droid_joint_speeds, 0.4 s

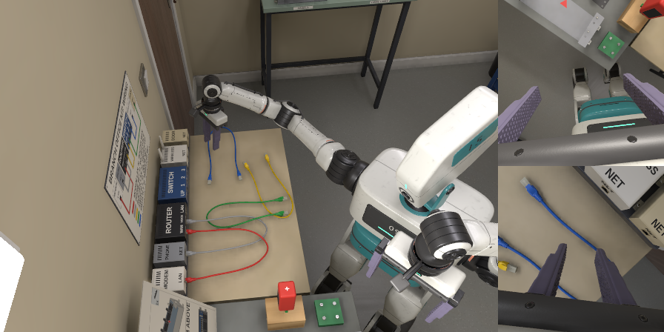R joints -67 70 104 76 76 -115 -32, 185 -726 966, 14 -2 -99, -12 -99 0, 44. L joints 163 7 -129 62 -19 111 -139, 361 90 1260, 0 0 -100, 0 -100 0, 128. Torso joints 275. Base. Camera 764 76 2075, -42 -44 -79, -69 73 -4

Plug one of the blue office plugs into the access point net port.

[0.03, 0.43, -0.19, -0.01, 0.26, 0.01, -0.39, 0.65, 0.00, 0.00, 0.00, 0.00, 0.00, 0.00, 0.00, 0.00, 0.000, 0.000, 0.000, 0.000]
